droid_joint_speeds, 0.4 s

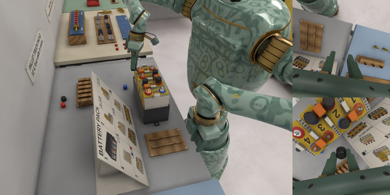R joints 106 49 -99 129 -123 93 -91, 401 -160 242, 18 9 -98, 57 80 18, 26. L joints 119 70 -118 129 121 -96 77, 364 301 216, 0 0 -100, 17 99 0, 32. Torso joints 353. Base. Camera 675 588 772, -30 -67 -68, -91 40 1

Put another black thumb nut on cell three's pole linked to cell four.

[0.20, -0.05, -0.27, 0.32, -0.05, -0.16, -1.44, 1.00, 0.00, 0.00, 0.00, 0.00, 0.00, 0.00, 0.00, 0.71, 0.000, 0.000, 0.000, 0.000]
